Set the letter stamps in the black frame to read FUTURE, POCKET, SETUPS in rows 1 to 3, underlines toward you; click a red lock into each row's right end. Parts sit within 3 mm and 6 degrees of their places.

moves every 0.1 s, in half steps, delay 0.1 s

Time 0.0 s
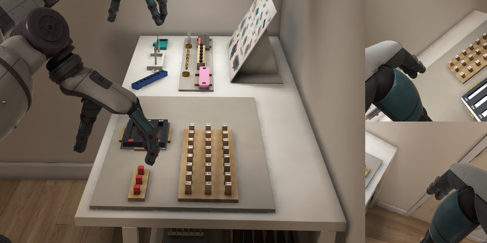C527 R466629477500600500598500480119t521486652i530630654m506630655e380615392 L465609631501600500402500521119t521513652i530370654m506370654e378611717

hold
Li499500500m500502500
Li497500500m500524498
Li494500500m500554482
Li493500499m502565454
Lm503546449
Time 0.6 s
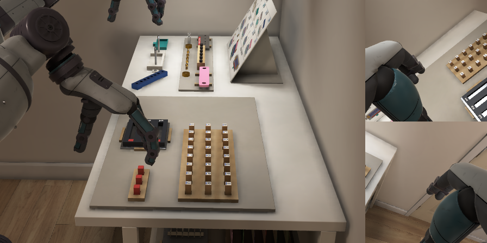C527 R466629477499600500598500480119t521486652i530630654m506630655e380615392 L465609631501600500402500521101t521514652i525371653m506413643e378611717

Lm502519465
hold
Lm500502492
Li499501500m500501494
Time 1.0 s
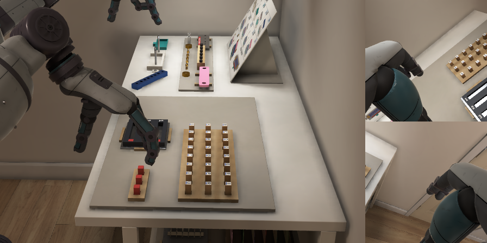C527 R466629477499600500598501480119t521486652i530630654m506630655e380615392 L465609631501600500402500521084t521514652i522374654m508445599e378611717

L505508496500502500500t500497501i500504501m500500496
L511520491500506500500t500493501i500506500
L523540484500514500500t500490501i500507499
L533554476500520500500t500490501i500507499
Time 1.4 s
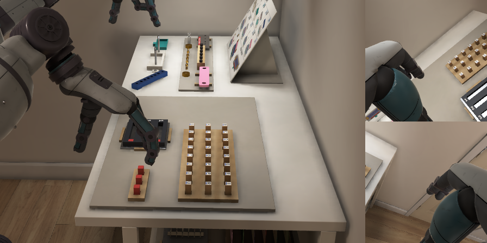C527 R466629477500600500598500480119t521486652i530630654m506630655e380615392 L466611630500600500403500524074t522508653i522382656m508446593e378611717

L538564472500524500500t500490500i500508499
L536564471500524500500t500490500i500509500
L531554475498520499500t500489500i500510500
L524540482498516499500t500490500i500510500
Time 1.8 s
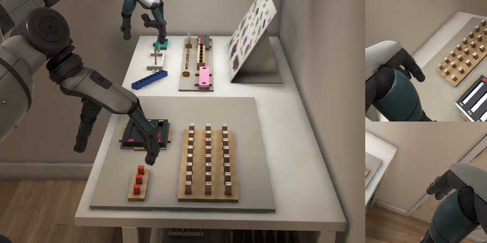C527 R466629477499600500598501480119t521486652i530630654m506630655e380615392 L473624625500600501408499539055t522495653i522393655m508446593e379608717

L514524490498510499500t500490500i500511500
Lt500490500i500511500
Lt500490500i501511500
Lt500491500i501511500
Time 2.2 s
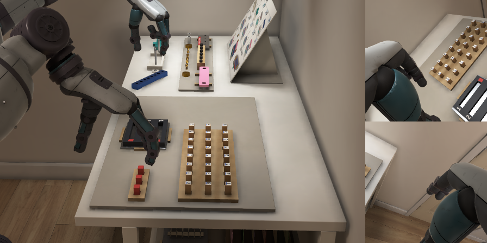C527 R466629477499600500598501480119t521486652i530630654m506630655e380615392 L476628623500600500411500545036t522483654i522407655m508446593e379607717

L500500500t500490500i501511500
Lt500490500i500505500
Lt500490500i500505500
R500498500 Lt500499499
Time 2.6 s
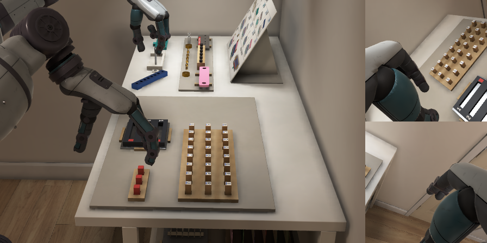C527 R466629477499600500598501480119t521486652i530630654m506630655e380615392 L476628623500600500410500545018t522471654i523418655m508446593e379607717

R500496500 Lt501488497i503516496m500500497
R500494500e503502502 Lt500498500i500501500m501500500e500496500
R500492500e503504502 Lt499498501m500500501
R500490500 L500502500t499499500i499499500m500500501
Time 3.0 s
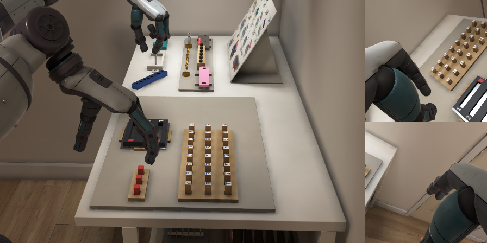C527 R466629477499600500598501480119t521486652i530630654m506630655e380615392 L476628623500600500410500545006t522463652i525428653m509446591e379607717

R500490500e502496501 Lt501484495i502516495m500500497e500496500
R500488500e501492503 Lt500499500i500498500m500500501e498490499
R500484500e501490503 Li499492502m500500501e497490501
R499484502e502488504 Le500494500
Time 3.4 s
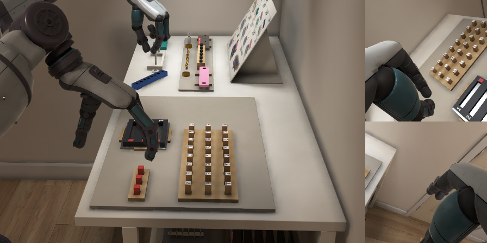C527 R466626477499600500598500480119t521486652i530630654m506630655e380614392 L476628623500600500410500544001t522458652i524428653m509446592e379606717

R499484502e501488503
R500482500e501486503 Le500492500
R501480498e501486503 Le497490501
R500478500e501482503 Le499490502
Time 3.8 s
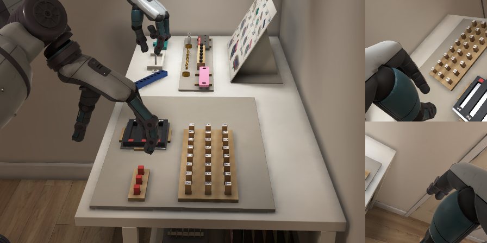C527 R466623477500600500598500480119t521486652i530630654m506630655e380612393 L476628623500600500410500544009t521463653i524421655m509446593e378605717

R500478500e499482502
R500476500e499480502 Le499490502
R500474500e499480502 Le497488501
R500472500e499476502 L501500498e497486501
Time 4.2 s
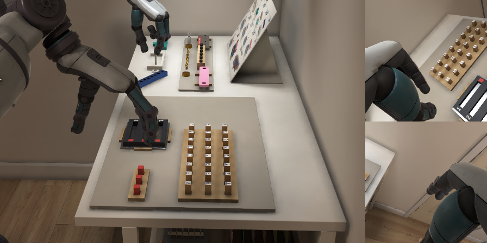C527 R466618477499600500598501480119t521486652i530630654m506630655e380608393 L476628623500600500410500544009t521463653i524421655m509446593e378603717

R500474500e499476502 Le499490502
R500472500e499476502 Le499488502
R500468500e497474501 Le499488502
R500470500e499474502 Le497488501
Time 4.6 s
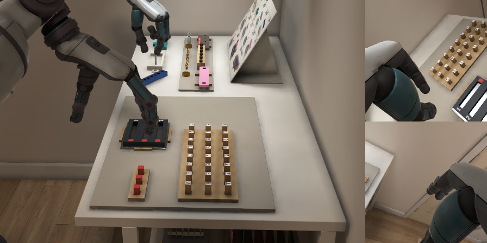C527 R466612477500600500598500480119t521486652i530630654m506630655e380603394 L476628623500600500410500544009t521463653i524421655m509446593e377600718

R500470500e499472502 Le497486501
R500468500e498470503 Le496484502
R500468500e498470503 Le496486502
R500464500e498468503 Le497480501
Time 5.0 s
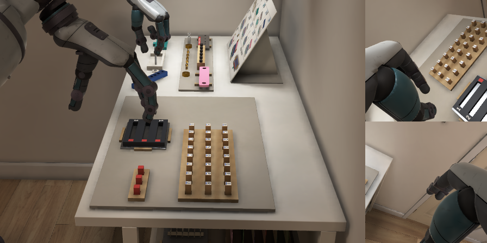C527 R466605477499600500598501480119t521486652i530630654m506630655e380596395 L476628623500600500410500545009t521463653i524421655m509446593e376596718

R500468500e496468502 Le497478501
R500468500e496468502 Le494478501
R500464500e496466502 Le494474501
R500464500e496466502 Le494470501
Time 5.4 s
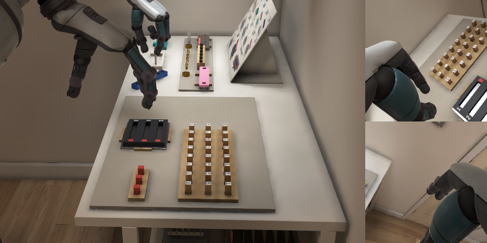C527 R466598477500600500598500480119t521486652i530630654m506630655e379589395 L476628623500600500410500545009t521463653i524421655m509446593e375591718

R500466500e496466502 Le494464501
R500464500e496464502 L500500500e494454501
R500466500e494464501 Le494444501
R500466500e494462501 Le496430499
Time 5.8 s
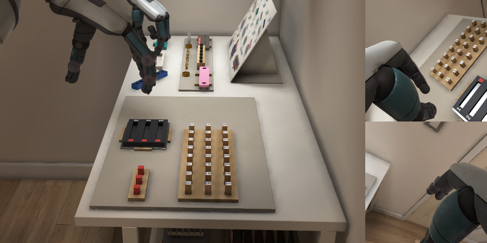C527 R466591477499600500598501480119t521486652i530630654m506630655e378582396 L476628623500600500411500545009t521463653i524421655m509446593e374582718

R500466500e493464503 Le496416499
R500468500e493466503 Le497412498
R500464500e492464502 L499502502e501414496
R500470500e492466502 L500500500500500500500e503426495
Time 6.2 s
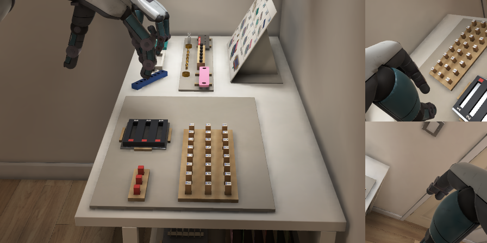C527 R466584477500600500598500480119t521486652i530630654m506630655e377575396 L476628623500600500410500545009t521463653i524421655m509446593e373564718

R500468500e491466503 L500500500e504430493
R500468500e491466503 L500500500e507434493
R500468500499500497500e489464502 Le506438492
R498472499e489468502 L499500502e508442491
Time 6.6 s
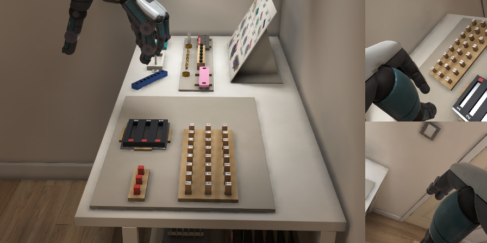C527 R466578477500600500598500480119t521486652i530630654m506630655e376569397 L476628623500600500411500545009t521463653i524421655m509446593e374553717

R498470499e491468503 Le508448491
R500470500e489466505 Le508446491
R500478500e491470506 L499502502e511452491
R500476500e489472505 Le508454491
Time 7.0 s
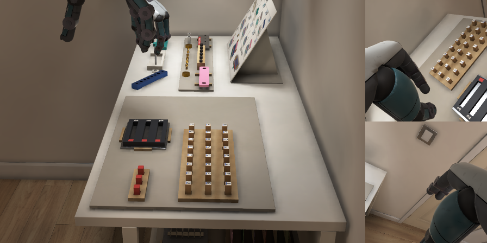C527 R466572477500600500598500480119t521486652i530630654m506630655e373561398 L476628623500600500411500545009t521463653i524421655m509446593e377539714

R500478500e492474504 Le509458489
R500480500e492476504 L500498500e508464491
R500480500e492476504 Le507468493
R500480500500500500500e491476506 Le506468492
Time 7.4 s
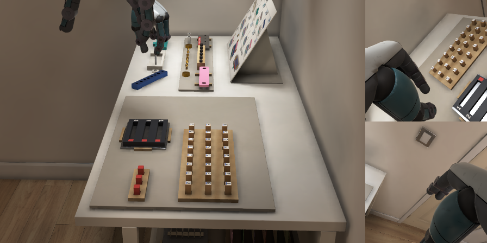C527 R466568477500600500598500480119t521486652i530630654m506630655e372556399 L476628623500600500411500545009t521463653i524421655m509446593e379531712

R500484500e491480506 L499500502e508472491
R500486500e492484504 Le504476493
R499488502e493486503 Le504480493
R500492500e495488504 L499498502501500498500e503484495
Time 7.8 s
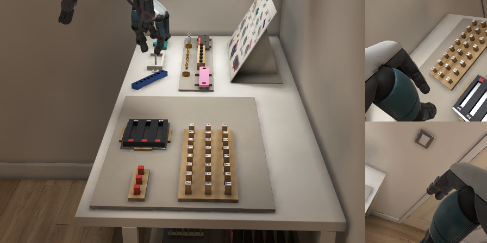C527 R466564477500600500598500480119t521486652i530630654m506630655e370553400 L476628623500600500411500545009t521463653i524421655m509446593e380526710

R500488500e495488504 Le501486496
Re495490504
R500496500
hold
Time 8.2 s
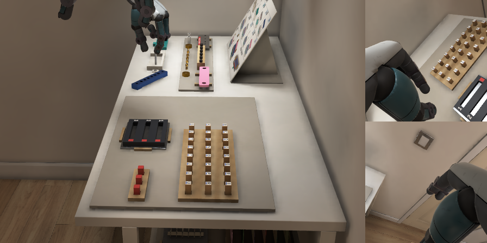C527 R466563477500600500598500480119t521486652i530630654m506630655e369551400 L476628623500600500411500545009t521463653i524421655m509446593e381523710

R502498501502500501500
R500498500
R500496500500500500500
L500498500
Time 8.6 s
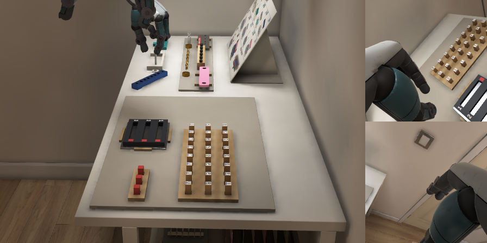C527 R466563477499600500598501480119t521486652i530630654m506630655e369551401 L476628623500600500411500545009t521463653i524421655m509446593e381523710

hold
hold
R500500500
Le496512507
Le493530514
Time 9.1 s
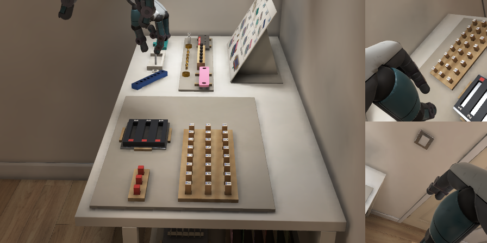C527 R466563477499600500598501480119t521486652i530630654m506630655e370551401 L476628623500600500411500545009t521463653i524421655m509446593e381523710

Le488546518
Re503504499 Le486552517
Le486552514
Le487542513
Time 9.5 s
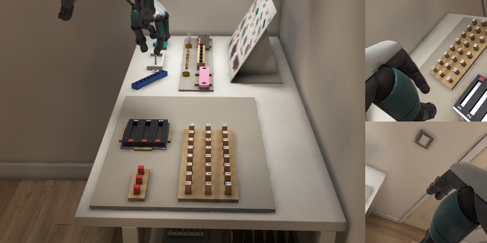C527 R466564477499600500598501480119t521486652i530630654m506630655e370551401 L476628623500600500411500545009t521463653i524421655m509446593e378534713

L499500502e489534509
Le493536507
Le490532508
Le495526504
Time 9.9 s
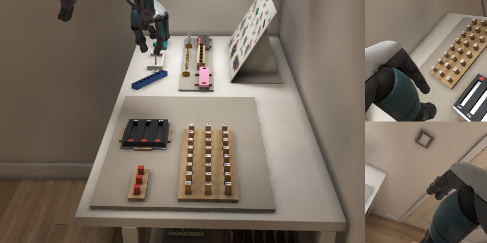C527 R466563477500600500598500480119t521486652i530630654m506630655e369551401 L476628622501600500411501545009t521463653i524421655m509446593e376540715

L499500502e491528506
L501496503500500500500e492524504
Le496518502
Le496518502
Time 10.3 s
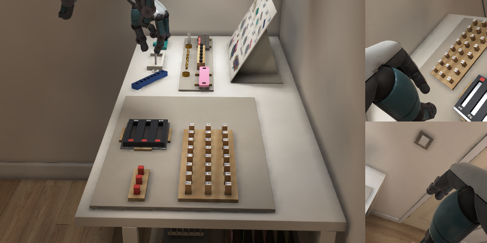C527 R466563477500600500598500480119t521486652i530630654m506630655e369551401 L476628623500600500411500545009t521463653i524421655m509446593e375545716

Le496520502
hold
Le496516502
L499498502
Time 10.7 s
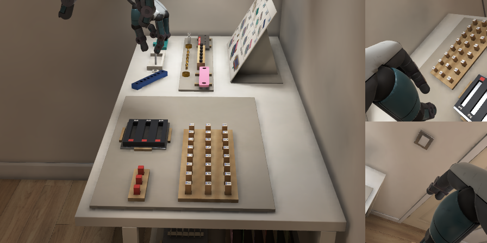C527 R466563477499600500598501480119t521486652i530630654m506630655e369551401 L476628623500600500411500545009t521463653i524421655m509446593e374548716

L499500502500498500500
hold
hold
hold
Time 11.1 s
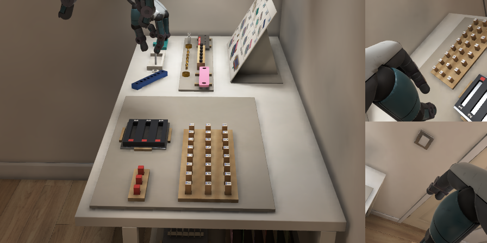C527 R466563477500600500598500480119t521486652i530630654m506630655e369551401 L476628623500600500410500544009t521463653i524421655m509446593e374549717

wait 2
L499500502
hold
L501500503
L501500503
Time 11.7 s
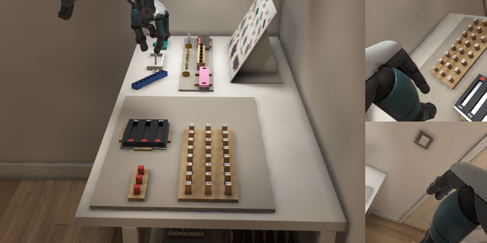C527 R466563477500600500598500480119t521486652i530630654m506630655e369551401 L476628623500600500410500544009t521463653i524421655m509446593e374549717

L499500504
L499500504
L501500506502498501500
L501500506
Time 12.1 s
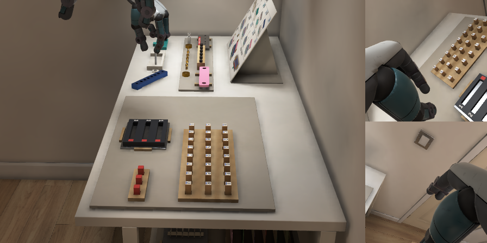C527 R466563477500600500598500480119t521486652i530630654m506630655e369551401 L476628624500600500410500544009t521463653i524421655m509446593e373549717

L500500507500498500500
L500500507
L499498509501498498500
L499498509
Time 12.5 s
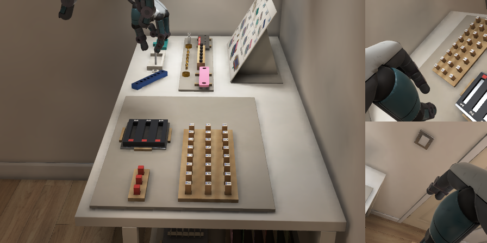C527 R466563477500600500598500480119t521486652i530630654m506630655e369551401 L476628625500600500410500543009t521463653i524421655m509446593e372549717

L499500509500498500500
L501500510500498500500e496492502
L500500512500496500500
L500498512
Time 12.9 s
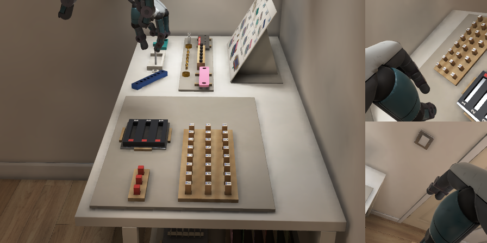C527 R466563477500600500598500480119t521486652i530630654m506630655e369551401 L476628627500600501409500542009t521463653i524421655m509446593e371549718

L500502512
L500500512500498500500
L500500512500496500500e496492502
L498500513500496500500
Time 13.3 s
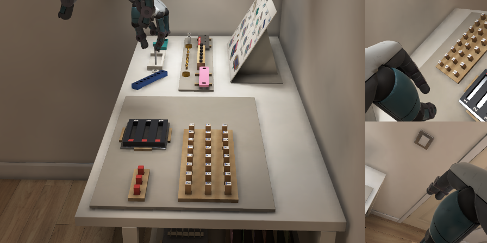C527 R466563477500600500598500480119t521486652i530630654m506630655e369551401 L476628630501600501408500540009t521463653i524421655m509446593e369549718

L501500513500496500500
L497504512
L498502513500496500500e492500504
L498502513500496500500e493496503
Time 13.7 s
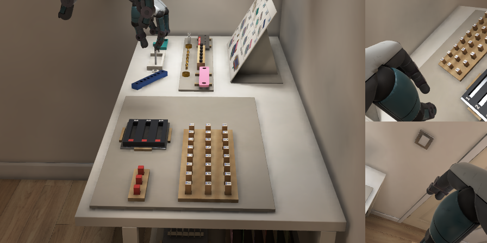C527 R466563477499600500598501480119t521486652i530630654m506630655e369551401 L476628632500600501407500538009t521463653i524421655m509446593e368549719

L498502513500496500500e493498503
L497504512500496500500e491502503
L498504513500496500500e491504503
L498504513500496500500e492504504
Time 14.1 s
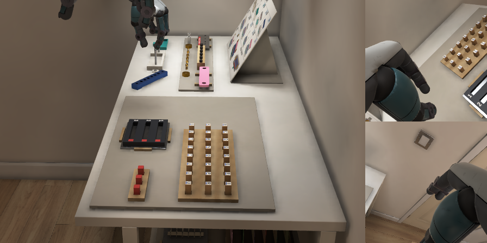C527 R466563477500600500598501480119t521486652i530630654m506630655e369551401 L475628635500600501406500535009t521463653i524421655m509446593e366549720

L497504512e492504504
L498504511497496501500e492506504
L499502509e491504503
L498506511497496501500e493506503
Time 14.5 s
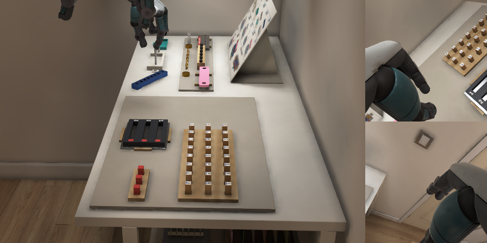C527 R466563477500600500598500480119t521486652i530630654m506630655e369551401 L475629637500600500406500533009t521463653i524421655m509446593e364550720

L496508509e495508504
L497508508499496502500e493506503
L498506506497496501500e495508504
L498506506497496501500e492508502
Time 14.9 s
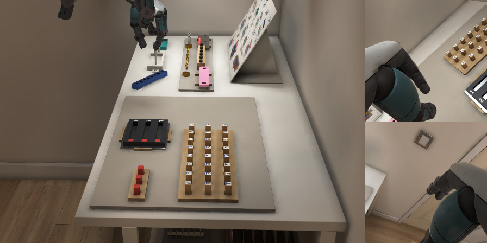C527 R466563477500600500598500480119t521486652i530630654m506630655e369551401 L474630640500600498405500530009t521463653i524421655m509446593e362551721

L497508505498496499500
L498508503497496501500
L497508501
L499508502497498501500e497512501
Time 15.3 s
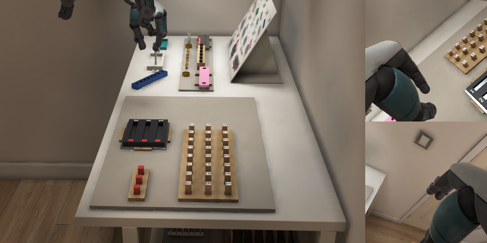C527 R466563477500600500598500480119t521486652i530630654m506630655e369551401 L474632640499600496404501527009t521463653i524421655m509446593e361553721

L498510499497498501500e494514501
R500500500 L499510497497496501500e497514501
L499508494497498501500e498512499
L499510494497498501500e513468499
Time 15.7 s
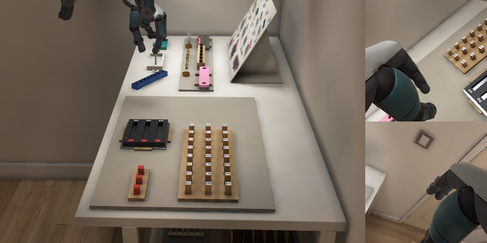C527 R466563477500600500598500480119t521486652i530630654m506630655e370551401 L473634640499600495403501525009t521463653i524421655m509446593e361555721

Re492492504 L500510493497498501500e498516499
L501506491496498499500
L496518488496500502500
L502510475494500501500e496564499
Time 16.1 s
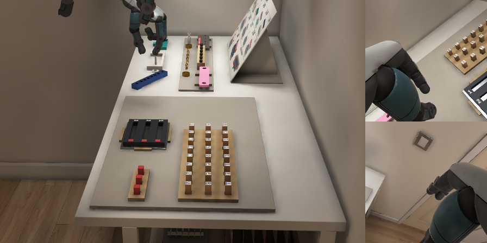C527 R466564477499600500598501480119t521486652i530630654m506630655e369551401 L473636641499600494403500524009t521463653i524421655m509446593e361554721

L505510467493502500500e509548494
L503514466494502501500e511540495
L504512464494502501500e513532494
L505510467494502501500e517524492
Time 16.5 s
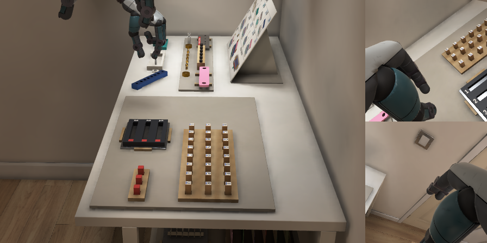C527 R466563477500600500598500480119t521486652i530630654m506630655e369550401 L473638638498600491403501524009t521463653i524421655m509446593e362560721

L504512472e516520494
L503510478497500501500e513512494
L502508479497500501500e513508494
L503504481497502501500e509508497
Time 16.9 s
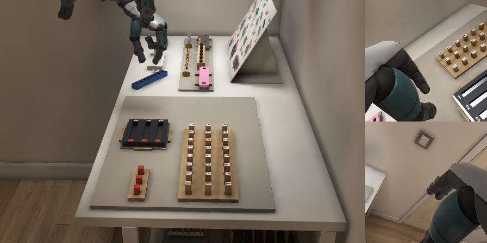C527 R466563477500600500598500480119t521486652i530630654m506630655e369550401 L473640633497599488403500524009t521463653i524421655m509446593e364563720

L502508479497502501500e513508494
L504506479497502501500e512506496
L504504479e512504496
L504506479497502501500e517506492
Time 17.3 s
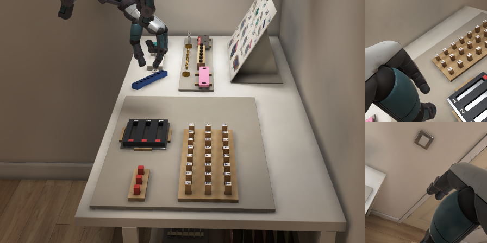C527 R466563477500600500598500480119t521486652i530630654m506630655e369550401 L474641629497599486403501525009t521463653i524421655m509446593e367565718

L504502479e517502492
L503504478500502500500e515502495
L503502478500504500500e516502494
L504502479e516500494
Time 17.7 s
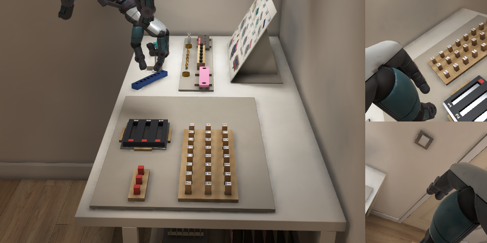C527 R466563477499600500598500480119t521486652i530630654m506630655e369550401 L475642625497599486403501526009t521463653i524421655m509446593e370565717

L506500480e516498494
L505502482500502500500e520498492
L505500482500504500500e515496495
L504500483e516494494
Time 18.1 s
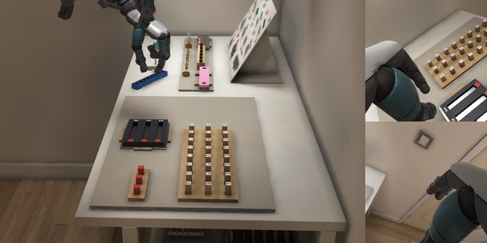C527 R466563477500600500598500480119t521486652i530630654m506630655e369551401 L476642621496599485404500528009t521463653i524421655m509446593e374565716

L504498483500502500500e516492494
L504498483503502499500e520492492
L504500483503504499500e516496494
L505498484e516492494
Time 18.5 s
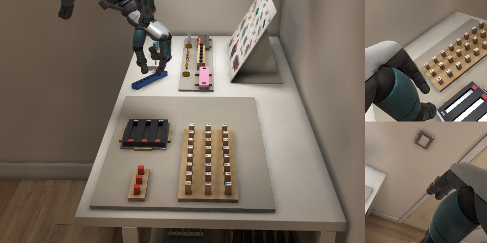C527 R466563477499600500598500480119t521486652i530630654m506630655e369550401 L476642618496599486404500530009t521463653i524421655m509446593e378563714

L505498489e513490494
L507496490503502499500e516488494
L506496492e513488494
L504498491503504499500e513488494
